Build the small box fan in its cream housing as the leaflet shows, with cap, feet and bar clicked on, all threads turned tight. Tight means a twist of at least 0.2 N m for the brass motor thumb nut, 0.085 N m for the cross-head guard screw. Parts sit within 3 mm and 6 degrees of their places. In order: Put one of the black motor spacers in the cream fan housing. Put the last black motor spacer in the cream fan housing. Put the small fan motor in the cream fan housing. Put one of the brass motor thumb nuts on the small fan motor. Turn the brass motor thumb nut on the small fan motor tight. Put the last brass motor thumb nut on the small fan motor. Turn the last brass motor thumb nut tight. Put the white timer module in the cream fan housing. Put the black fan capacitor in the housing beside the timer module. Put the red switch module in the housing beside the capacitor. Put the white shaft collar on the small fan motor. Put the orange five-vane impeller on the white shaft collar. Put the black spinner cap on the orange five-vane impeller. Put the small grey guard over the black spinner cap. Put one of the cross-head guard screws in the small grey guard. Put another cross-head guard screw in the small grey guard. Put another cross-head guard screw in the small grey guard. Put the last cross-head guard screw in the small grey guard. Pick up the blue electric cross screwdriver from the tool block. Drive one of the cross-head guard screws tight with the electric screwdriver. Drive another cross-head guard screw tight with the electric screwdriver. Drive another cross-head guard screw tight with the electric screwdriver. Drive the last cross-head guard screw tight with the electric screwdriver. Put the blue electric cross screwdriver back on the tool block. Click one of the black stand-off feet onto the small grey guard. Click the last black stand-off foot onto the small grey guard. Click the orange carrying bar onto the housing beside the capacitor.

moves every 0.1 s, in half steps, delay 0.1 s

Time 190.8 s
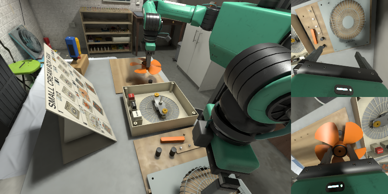C541 R511591420500600499508499400050e509533511 L535574283501600500486500401110e628532280

R537498399500492500500e479498388
R537498399499492503500e486498389
R536498400498490501500
R537496399498490501500
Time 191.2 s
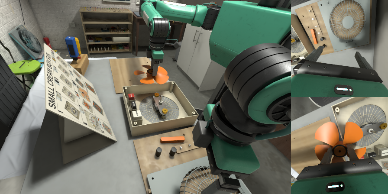C541 R518591399500600499514499401050e506532489 L535574282501600500486500401110e628532280

R536498400498490501500
R535502404498490501500
R532504412500492500500
R524506437498494501500
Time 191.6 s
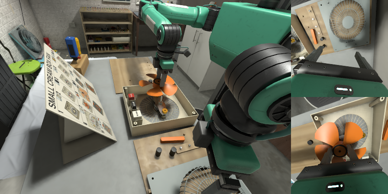C541 R526591378501600499521499402050e507533467 L535574282501600500486500401110e628532280

R516510459498496501500
R509506484
R503500497
hold
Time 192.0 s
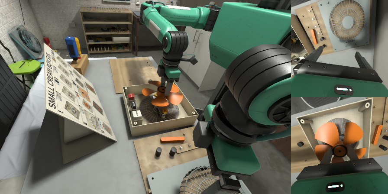C541 R528593370501600499523499403050e508534461 L535574282501600500486500401110e628532280

hold
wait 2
R500498504
R500498506
hold
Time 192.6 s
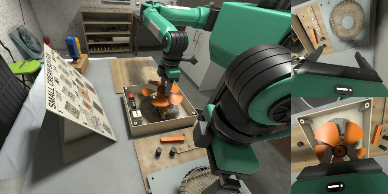C541 R528593370501600499523499403050e508534462 L535574282501600500486500401110e628532280

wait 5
R501500504500498500500
R503504503
R503508503
R503510501
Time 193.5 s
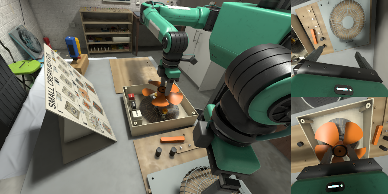C541 R528594370501600499524499403050e508535462 L535574282501600500486500401110e628532280

R503510501
R501510502
R501510504
R501510504
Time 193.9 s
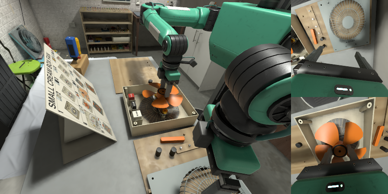C541 R529596370501600499524499403049e508536461 L535574282501600500486500401110e628532280

R501508504
R501508504
R501510504
R501510504
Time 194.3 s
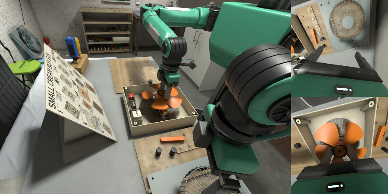C541 R529598370500600499524499403049e508537462 L535574282501600500486500401110e628532280

R501510504
R501510504
R503510503
R503510503
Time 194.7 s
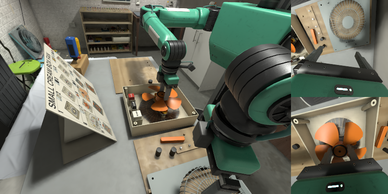C541 R529601370500600499524499403049e508539461 L535574282501600500486500401110e628532280

R501510504
R501510504
R501510504
R503508503e501502497
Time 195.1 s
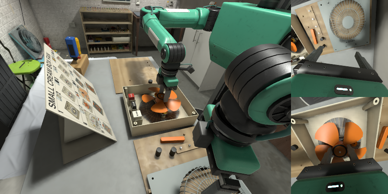C541 R529603370501600499524499403049e508540461 L535574282501600500486500401110e628532280

R503506503e501502497
Re501502497
R501498502 L501498504
R501498504 L501494502
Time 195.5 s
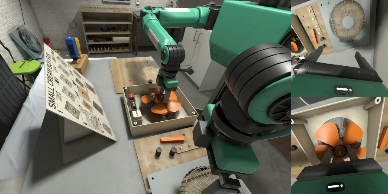C541 R529604370500600499524499403049e508540461 L535574282501600500486500401110e628531280

hold
hold
hold
hold
R501498504500500500510
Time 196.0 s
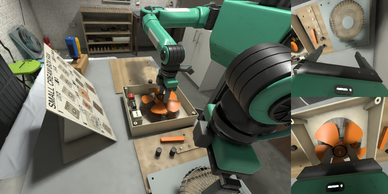C541 R529604370501600499524499403049e508540461 L535574282501600500486500401110e628531280

hold
hold
R501488502
R501472502
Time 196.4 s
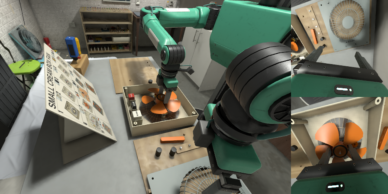C541 R529604370501600499524499403059e508540461 L535574282501600500486500401110e628531280

R497462514
R492462535
R486472563
R480484592500500500481
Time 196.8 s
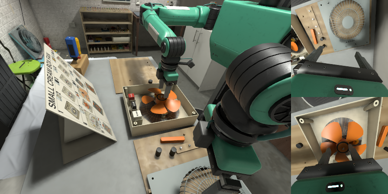C541 R527597376500600499524499403059e507536468 L535574282501600500486500401110e628531280

R476494608
R475498611
R475500611
R475500611
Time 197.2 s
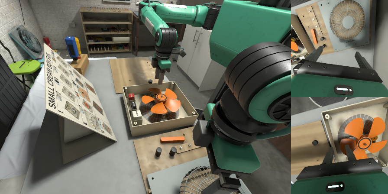C541 R522596399500600499524499403040e506536491 L535574282501600500486500401110e628531280

R476506608
R477518606e518504605
R483542588
R488566563 L501498502
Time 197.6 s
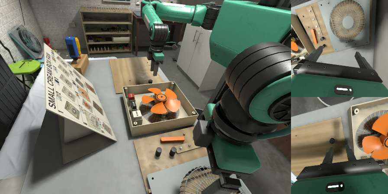C541 R517601420500600499524499403040e509537513 L535573283501600500486500401110e628531280

R495572536
R497556514
R500534504
hold
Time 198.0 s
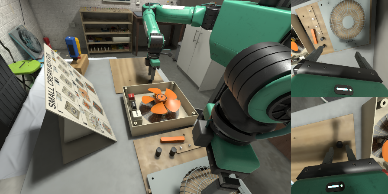C541 R516613424500600499524499403040e511543517 L535574282501600500486500401110e628531280

hold
hold
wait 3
R502498499
hold
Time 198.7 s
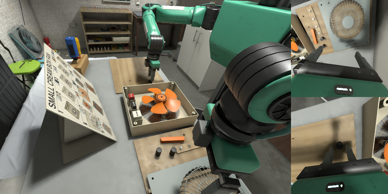C541 R516613424500600499524499403040e511543516 L535574282501600500486500401110e628531280

hold
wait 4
R501516502
R501532502
R501538502
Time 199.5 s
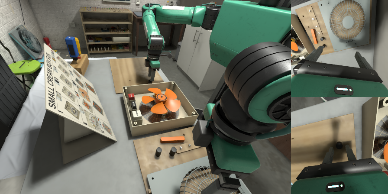C541 R516615424500600500524500403040e511545516 L535574282501600500486500401110e628531280

R500530500
R503518501
hold
hold
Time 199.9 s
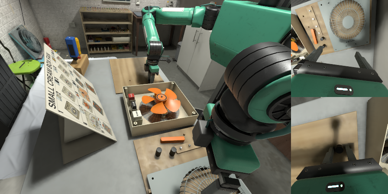C541 R516621424500600500524500403040e511547515 L535574282501600500486500401110e628531280

R500498500498500501460
hold
R501498502500500500500
hold
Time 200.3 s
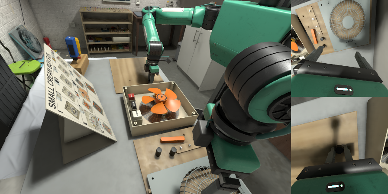C541 R516621424500600499524499403025e511547516 L535574282501600500486500401110e628531280

hold
hold
R501482502
R502462499
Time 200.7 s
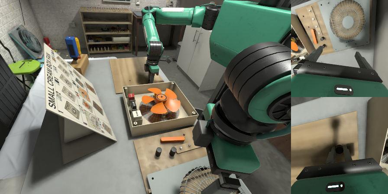C541 R516620424500600499524499403025e511546516 L535574282501600500486500401110e628531280

R502438495
R505422485
R509416462
R512422439
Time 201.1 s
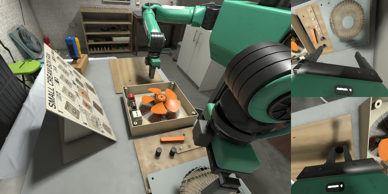C541 R516605420500600499524499403025e509540513 L535573283501600500486500401110e628531280

R518440420
R519458406
R520478399
R522488399
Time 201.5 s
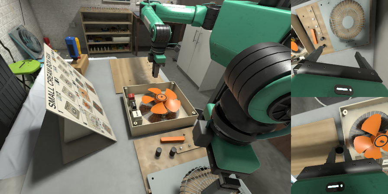C541 R520596402500600500524500403025e506537494 L535574282501600500486500401110e628531280

R522496397
R522500397e503500393
R521502401e511496397
R518504411e513502409
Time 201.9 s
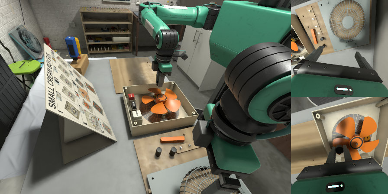C541 R524596380501600500524500403025e506537472 L535574282501600500486500401110e628532280

R515508434
R510510460
R504506483
hold
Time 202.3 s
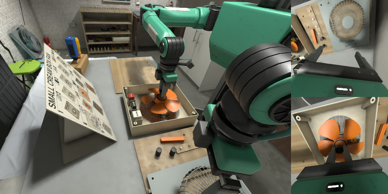C541 R526598369501600499524499403025e508538462 L535574282501600500486500401110e628532280

R501500502
hold
hold
hold
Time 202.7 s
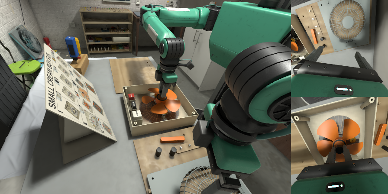C541 R526598369501600499524499403025e508538461 L535574282501600500486500401110e628532280

R501498504
R502498506
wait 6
R501500502
R501504502
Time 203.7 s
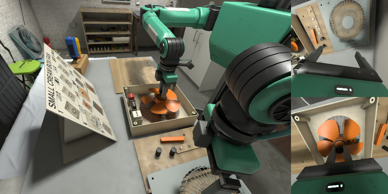C541 R526598370501600499524499403025e508538462 L535574282501600500486500401110e628532280

R501508502
R501508502
R501508502
R501508502
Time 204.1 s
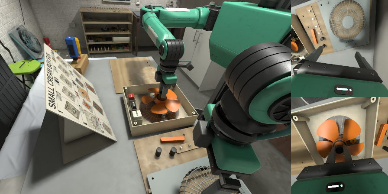C541 R526600369501600499524499403025e508539461 L535574282501600500486500401110e628532280

R501510502
R501510502
R501506504
R501498502
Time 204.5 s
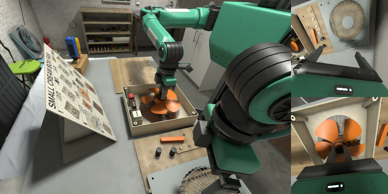C541 R526602369500600499524499403025e508540461 L535574282500600500486500401110e628532280

hold
hold
R501498504
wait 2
R501504502
R501508502
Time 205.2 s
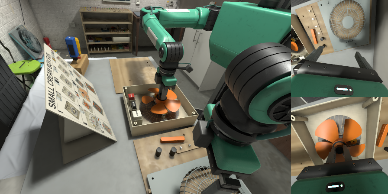C541 R526602369501600499524499403025e508540461 L535574282501600500486500401110e628532280

R501512504
R501518504
R501522504
R501524504
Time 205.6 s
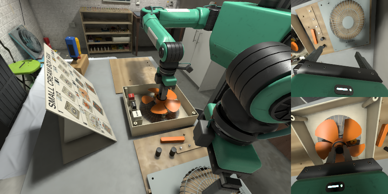C541 R526602369500600499524499403025e508540461 L536573282500600500486500401110e628532280

R501526504
hold
hold
hold
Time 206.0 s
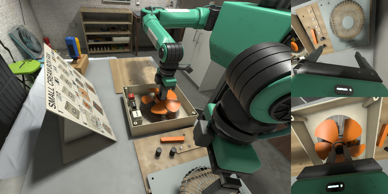C541 R526603369500600499524499403025e508541461 L536574282500600500486500401110e627532280

R500514504
R500508504
R500502504
R500498504
R500496504
hold
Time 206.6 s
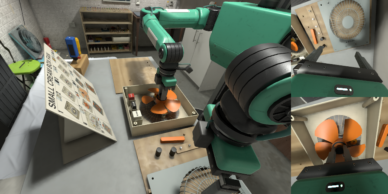C541 R526603369501600499524499403025e508540462 L535574282501600500486500401110e628532280

hold
hold
hold
hold
R501498504500500500500
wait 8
R501498504500500500510
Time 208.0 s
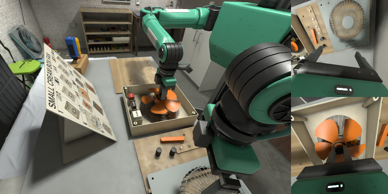C541 R526602369501600499524498403025e508540462 L535574282501600500486500401110e628532280

hold
R501498502
hold
R501492502
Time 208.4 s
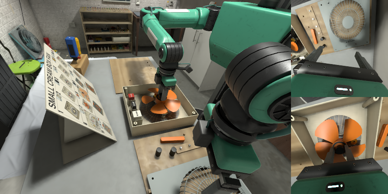C541 R526602369501600499524499403035e508540462 L535574282501600500486500401110e628532280

R501476504
R498456507
R491434516500498500500
R483420533500496500500
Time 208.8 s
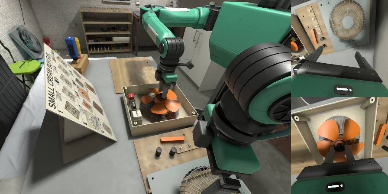C541 R526594371501600499525499403035e508536463 L535574282501600500486500401110e628532280

R472422559500496500500
R461434582500494500500
R454446596502494499500
R452460601502494499500
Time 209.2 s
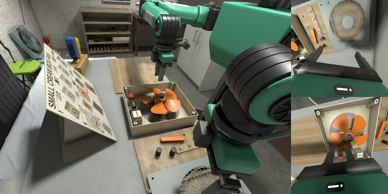C541 R518580386501600499529499404035e506530479 L535574282501600500486500401110e628532280

R450468602500494500500
R451476603500494500500
R451480603502494499500
R449484604502492499500e515498597
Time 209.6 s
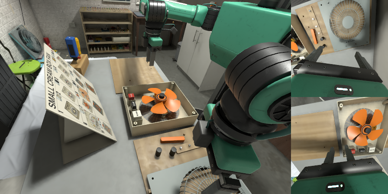C541 R508575407501600499533499406035e507529500 L535574282501600500486500401110e628532280

R447486605500494500500e520496595
R448490607501494502500
R450492606501494502500
R451494603500494500500
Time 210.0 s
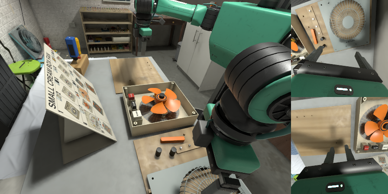C541 R497573429500600499538499407035e512529521 L535574283501600500486500401110e628532280

R450496602500494500500
R454496591502494499500
R465496570
R479498545501498502500
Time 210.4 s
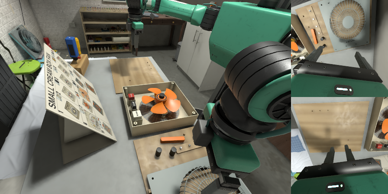C541 R487573447501600499541499409035e519531535 L535573283501600500486500401110e628532280

R491498521501498502500
hold
R502498499
hold
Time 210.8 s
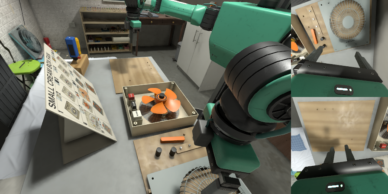C541 R486573450500600499542499409035e520532537 L535574282501600500486500401110e628532280

hold
hold
R504498499
hold
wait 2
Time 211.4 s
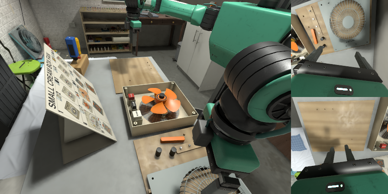C541 R486573450500600499542499409035e520532536 L535574283501600500486500401110e628532280

B501498502
B506490511
B514476525
B522464537
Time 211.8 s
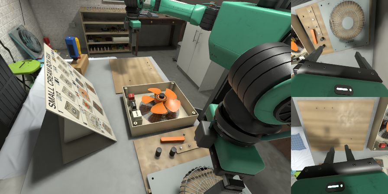C541 R483572446499600499545500411035e512532535 L537573281500600500489500401110e629532282

B526457543
B525459541
B520468533
B511482519
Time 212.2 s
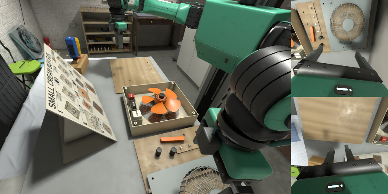C541 R464573438501600499555499416035e486532528 L537574280501600500500500400110e630532290

hold
hold
hold
hold
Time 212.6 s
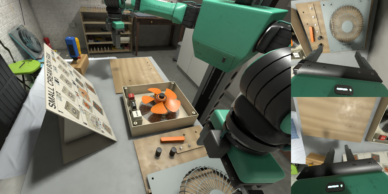C541 R465572436500600499556500417035e483531527 L540573279500600500501500400110e631532291

hold
hold
hold
hold
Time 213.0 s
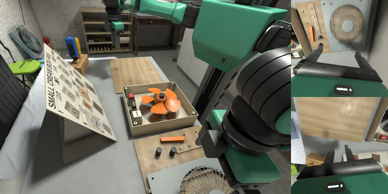C541 R464573436500600499556499417035e483532527 L538574279501600500501500400110e630532291

hold
hold
L488500485500496500484
L474506467500494500500
